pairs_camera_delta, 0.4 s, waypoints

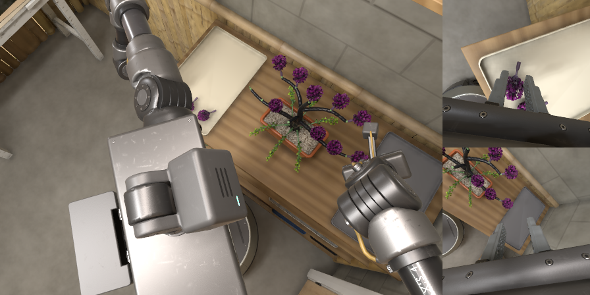R 336 31 697, 41 -15 90, 84 -32 -44, 36. L -233 -238 1295, 18 -1 98, 89 -43 -16, 27. Base. Camera 1983, -4 -28 -96

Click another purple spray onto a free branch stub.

R: position x=+0 y=+0 z=+0 | L: position x=+6 y=+0 z=+19 rotation rx=-0.1 ry=+0.0 rz=-0.1 | base forward=+0 left=+0 turn_left=+0.0
